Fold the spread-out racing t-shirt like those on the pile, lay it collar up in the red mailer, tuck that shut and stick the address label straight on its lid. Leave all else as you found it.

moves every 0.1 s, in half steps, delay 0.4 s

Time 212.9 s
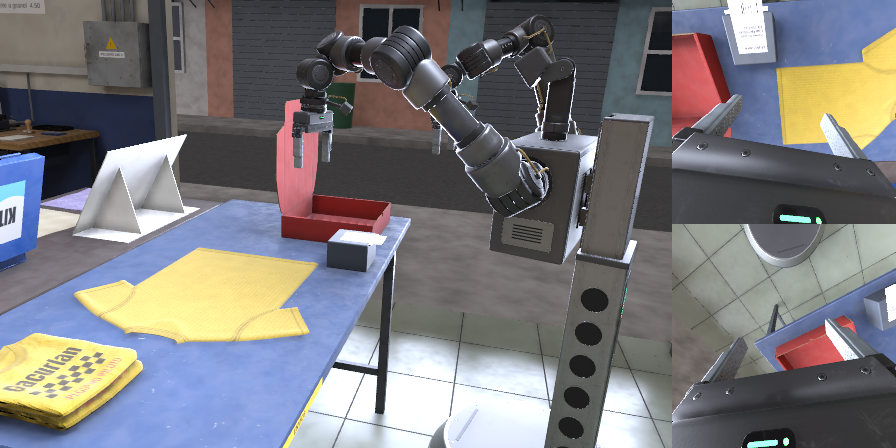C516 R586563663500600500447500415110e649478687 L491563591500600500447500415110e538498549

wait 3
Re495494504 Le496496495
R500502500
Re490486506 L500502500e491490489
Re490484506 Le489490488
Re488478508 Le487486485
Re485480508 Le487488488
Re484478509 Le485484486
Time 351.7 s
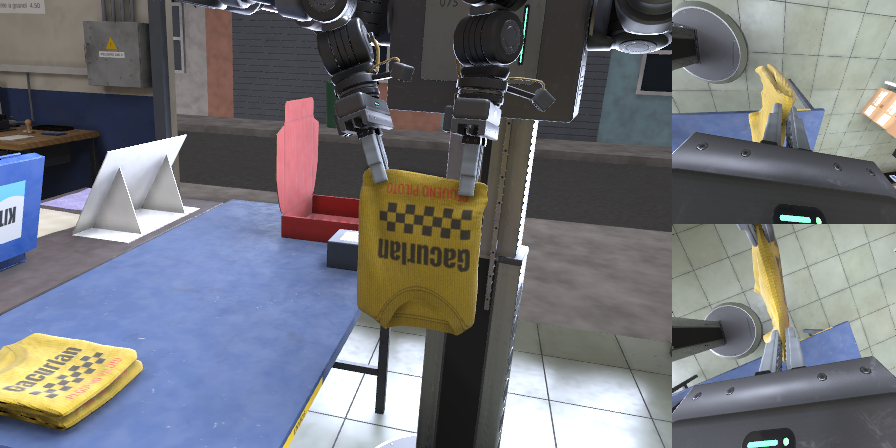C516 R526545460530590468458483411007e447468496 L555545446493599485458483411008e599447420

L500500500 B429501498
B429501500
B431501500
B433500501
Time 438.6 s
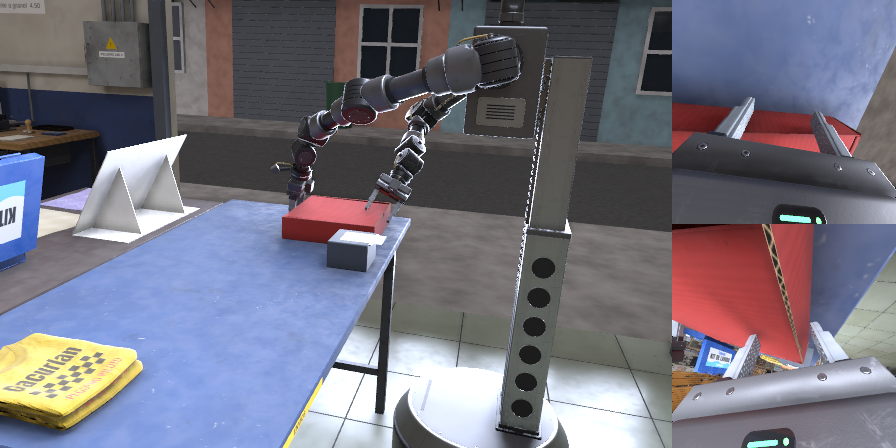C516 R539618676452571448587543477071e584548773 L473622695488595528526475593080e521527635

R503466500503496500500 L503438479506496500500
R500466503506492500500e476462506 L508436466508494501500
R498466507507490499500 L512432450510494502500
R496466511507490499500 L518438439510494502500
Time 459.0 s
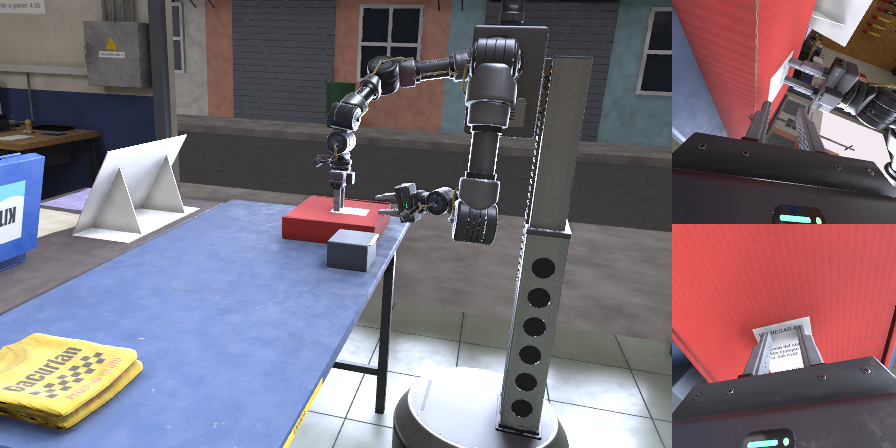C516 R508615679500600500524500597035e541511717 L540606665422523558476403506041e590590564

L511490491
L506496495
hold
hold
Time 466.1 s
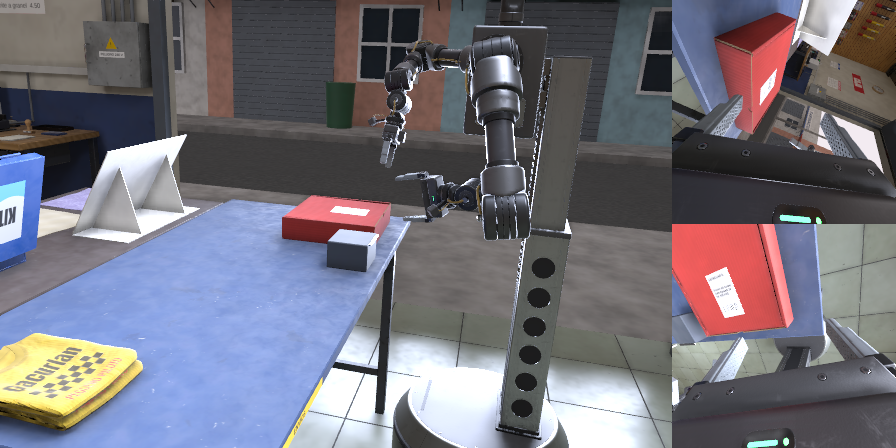C516 R548585720482595474523530593110e581493788 L553594634422523558476403506110e598577534

R518498524497500503500 L499498487
R516500518 L499498490
R509500511498500501500
hold
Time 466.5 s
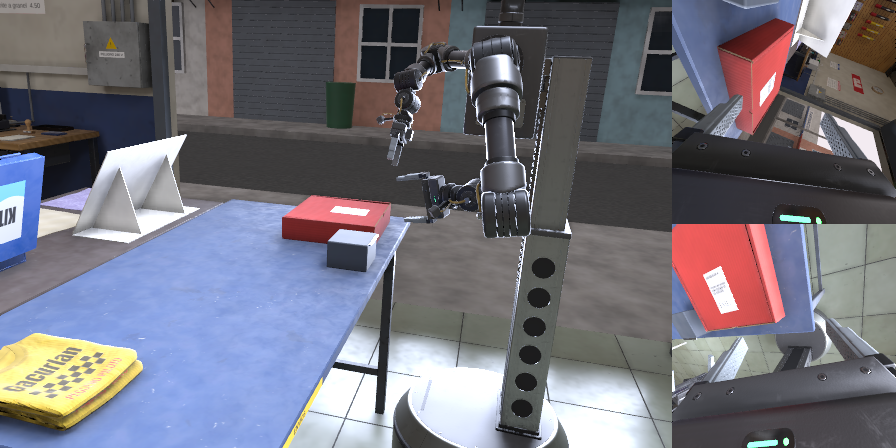C516 R554584727478593470523535591110e596494797 L553593630422523558476403506110e596575530

hold
R499500498
hold
hold
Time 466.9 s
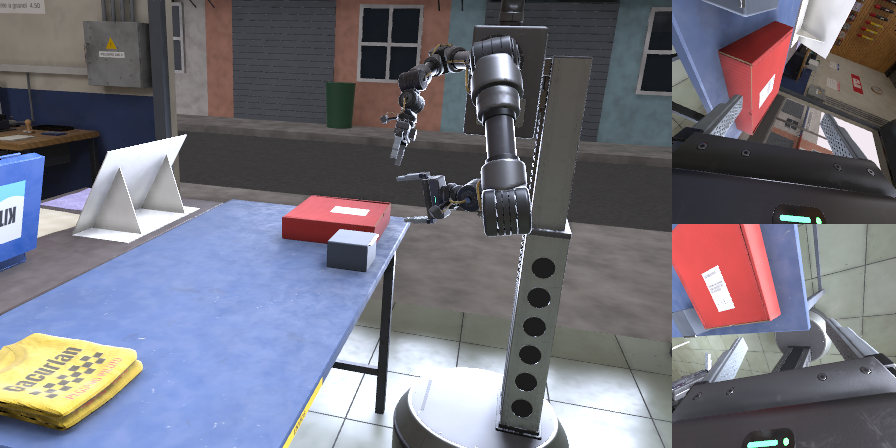C516 R557584731477592469522536590110e604495800 L553593628422523558476403506110e596573528

hold
hold
hold
hold
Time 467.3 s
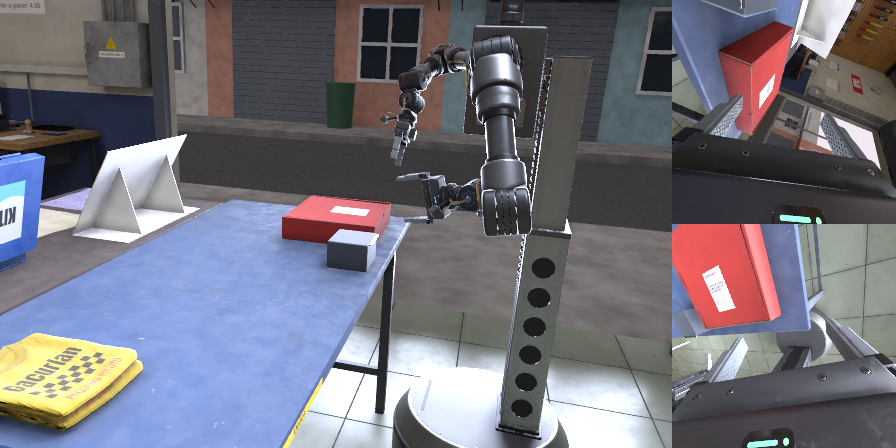C516 R557584731477592469523537590110e604495800 L553593628422523558476403506110e596573528

hold
hold
hold
hold
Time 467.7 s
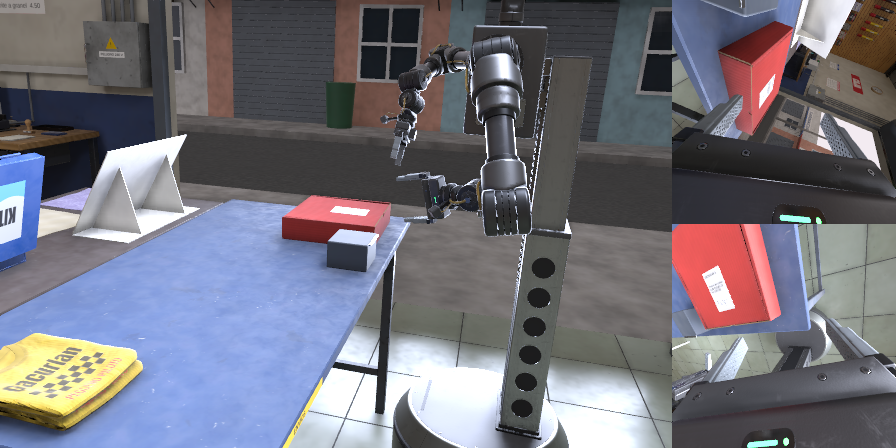C516 R557584731477592469523537590110e604495800 L553593628422523558476403506110e596573528

hold
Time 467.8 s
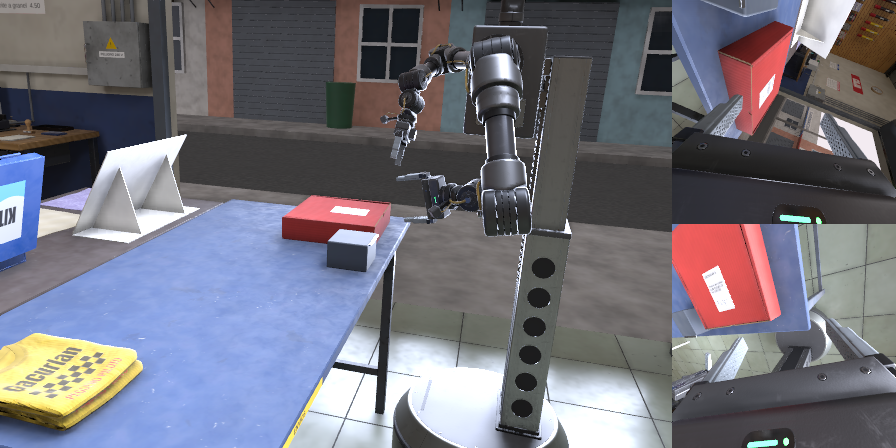C516 R557584731477592469523537590110e604495800 L553593628422523558476403506110e596573528

hold
hold
hold
hold
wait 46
done
